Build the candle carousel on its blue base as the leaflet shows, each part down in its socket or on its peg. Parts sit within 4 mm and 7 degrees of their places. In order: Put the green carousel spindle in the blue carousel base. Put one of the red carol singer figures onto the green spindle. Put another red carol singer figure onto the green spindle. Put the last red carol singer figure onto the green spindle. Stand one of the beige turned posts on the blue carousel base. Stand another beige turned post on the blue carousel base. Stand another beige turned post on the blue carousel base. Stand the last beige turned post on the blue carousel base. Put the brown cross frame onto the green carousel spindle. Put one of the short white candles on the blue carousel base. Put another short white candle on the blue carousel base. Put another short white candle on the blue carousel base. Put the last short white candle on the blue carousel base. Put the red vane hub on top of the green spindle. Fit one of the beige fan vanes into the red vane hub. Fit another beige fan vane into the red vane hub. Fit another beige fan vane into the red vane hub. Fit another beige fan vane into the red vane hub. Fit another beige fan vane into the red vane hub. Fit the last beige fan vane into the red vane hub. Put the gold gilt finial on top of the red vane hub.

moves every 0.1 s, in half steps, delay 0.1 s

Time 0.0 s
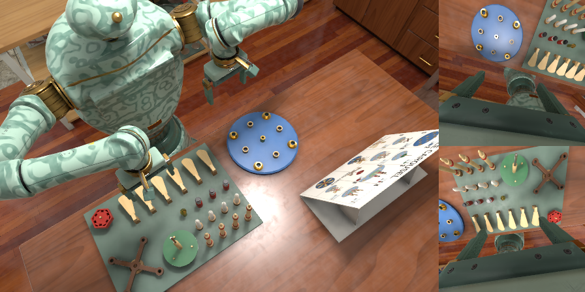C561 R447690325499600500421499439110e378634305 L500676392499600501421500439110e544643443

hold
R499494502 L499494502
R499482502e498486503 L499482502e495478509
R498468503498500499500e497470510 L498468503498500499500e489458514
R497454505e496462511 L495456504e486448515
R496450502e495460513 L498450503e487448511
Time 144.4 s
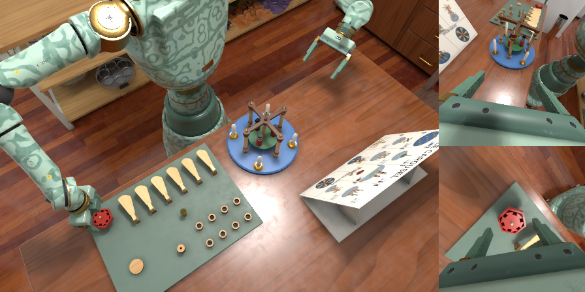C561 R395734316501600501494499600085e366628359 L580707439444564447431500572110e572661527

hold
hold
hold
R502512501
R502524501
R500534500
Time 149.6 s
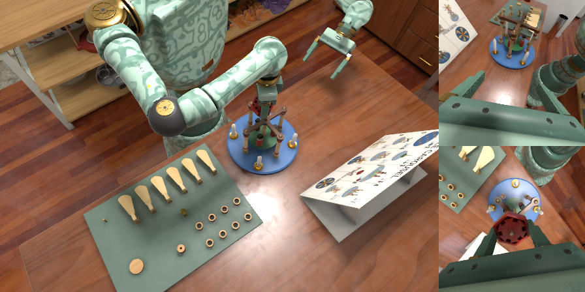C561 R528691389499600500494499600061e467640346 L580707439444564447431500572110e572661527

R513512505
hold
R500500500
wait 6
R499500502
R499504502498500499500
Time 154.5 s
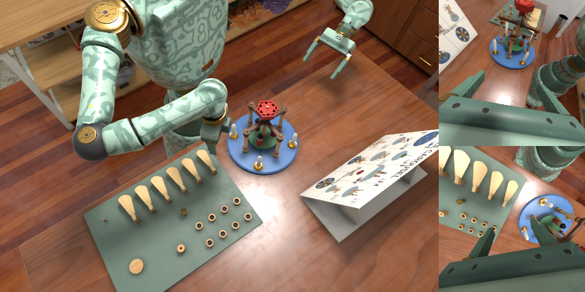C561 R485703361502600500534499594076e413646335 L580707439444564447431500572110e572661527

R394544432500534500460
R394542432500534500460
R395542431498532499490
R395544431498532499500
R394542432500534500500
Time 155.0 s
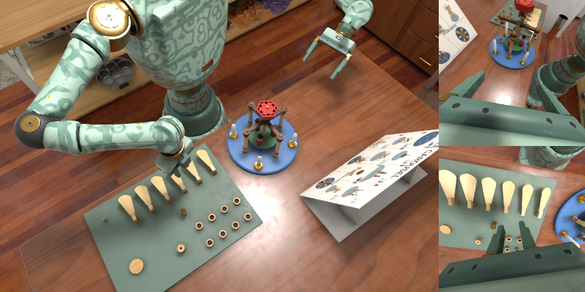C561 R460714344502600500559499581031e389641342 L580707439444564447431500572110e572661527

R394542432499534502500
R395542431497532501500
R398542433498528499500
R409540442500520500500
R424538452500512500500
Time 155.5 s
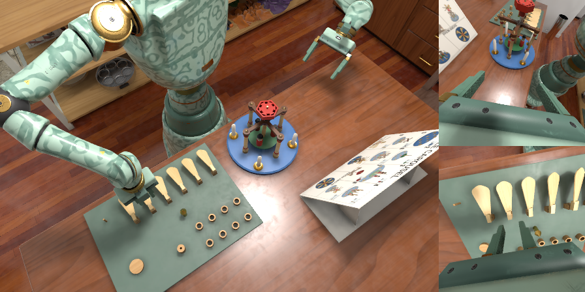C561 R432726326502600499580499559031e375632351 L580707439444564447431500572110e572661527

R451534469
R472530484
R490518494497500501500
hold
hold
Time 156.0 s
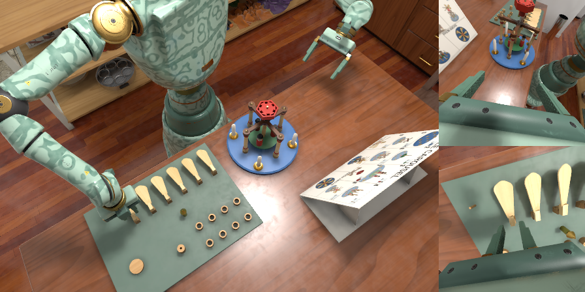C561 R420735318502600499584499555031e375632351 L580707439444564447431500572110e572661527

hold
hold
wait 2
R500518500
R502536501
R502540501
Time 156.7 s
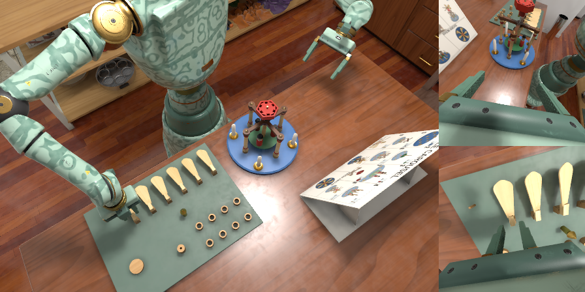C561 R420737318502600498584499555031e376635350 L580707439444564447431500572110e572661527

R499534502
R497520501
R499506502
R500500500
R500500500500500500470
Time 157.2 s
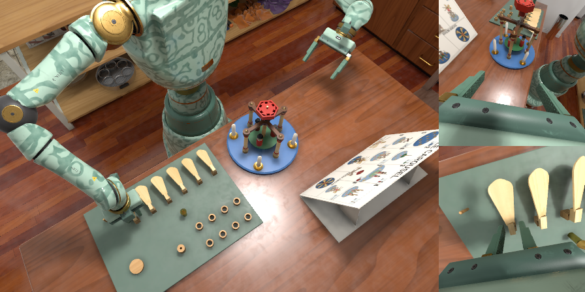C561 R421744318502600498584499555031e378637349 L580707439444564447431500572110e572661527

hold
hold
hold
hold
hold
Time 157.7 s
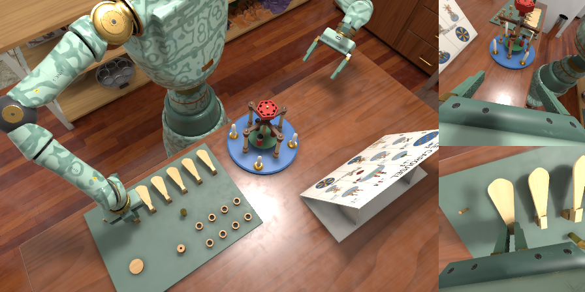C561 R421744318502600498584499555011e378637349 L580707439444564447431500572110e572661527

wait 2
R500492500
R500484500
R500472500
R502462504
R518456513
R536452526500498500500
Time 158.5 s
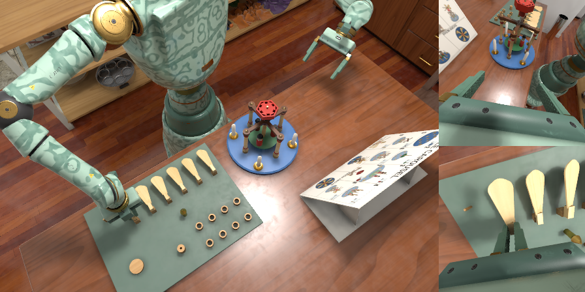C561 R421737318502600498584499555011e375633351 L580707439444564447431500572110e572661527

R561450546500494500500
R583450561502492501500
R592452568502488501500
R596452569503484499500
R596454569503484499500
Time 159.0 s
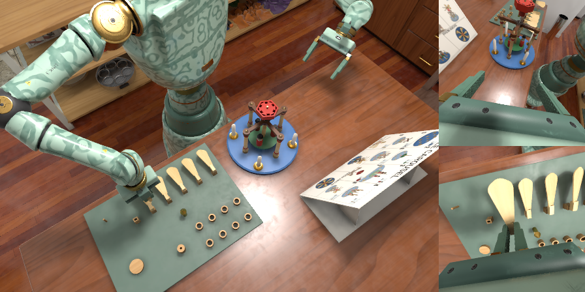C561 R441723333502600498579500561011e378635348 L580707439444564447431500572110e572661527

R597454571502484501500e557534466
R597452571502484501500
R597452571502482501500
R594454572502482501500
R595452570502484501500
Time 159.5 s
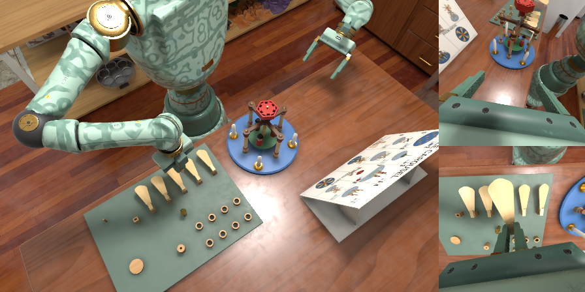C561 R467710352501600499568500573011e398644339 L580707439444564447431500572110e572661527

R595452570502484501500
R595452570502484501500
R595452570503484499500e631494491
R595452570503484499500e629488502
R595452570500482500500
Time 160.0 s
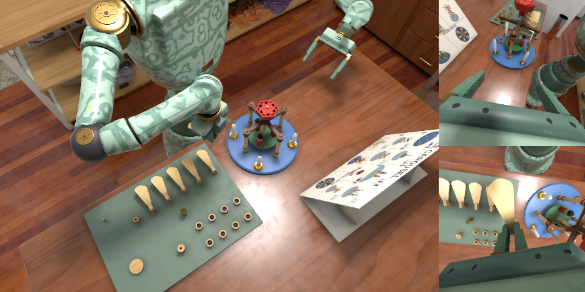C561 R490699368500600500558500582011e425646335 L580707439444564447431500572110e572661527

R594452569500484500500
R592454568501486498500
R587460565501488498500
R574476555
R558496544501498498500
